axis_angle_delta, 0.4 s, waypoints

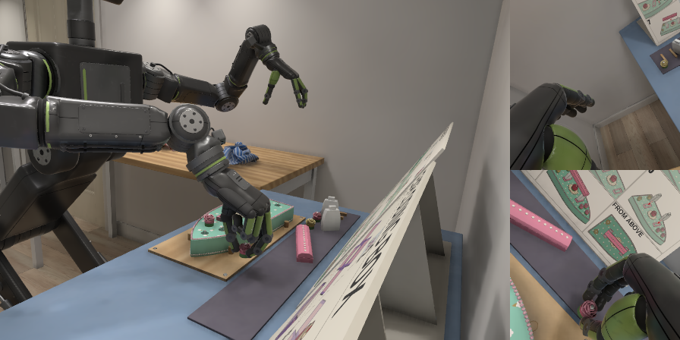R 588 -193 829, 0 0 -100, 99 15 0, 14, tips 14 31 124, 24 61 126, 6 58 125, -10 40 60, -22 40 54. L 450 368 1045, 0 0 -100, -100 0 0, 96, tips 15 12 123, 21 -106 124, 4 -106 125, -13 -107 122, -28 -104 102. Base. Camera 809 -707 1104, -37 90 -24, 92 39 6

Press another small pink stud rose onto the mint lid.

right position: -5.0 3.9 2.6; rotation: 0.03 0.03 1.00 16.0; gripper: 0.0; thumb: 0.2 1.6 -0.5; index: -0.2 -1.0 -0.4; middle: 0.0 -0.6 -0.3; ring: 0.0 0.2 -0.4; little: 0.0 0.2 -0.3
left position: 0.0 0.0 0.0
base: 0.0 0.0 0.0
